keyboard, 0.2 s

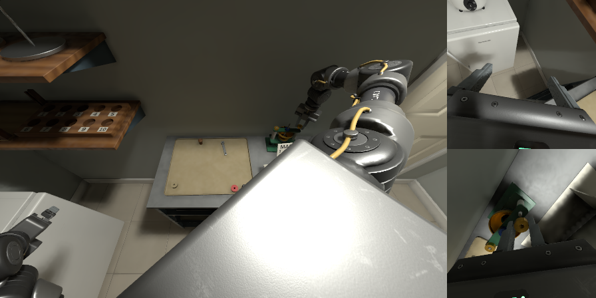R 437 609 608, 0 100 -1, 77 0 -63, 26. L -546 473 66, -61 70 38, 54 0 84, 110. Base. Head -41 54. Camera 810, 0 81 59, 100 0 0

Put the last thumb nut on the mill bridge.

R> f1 x12
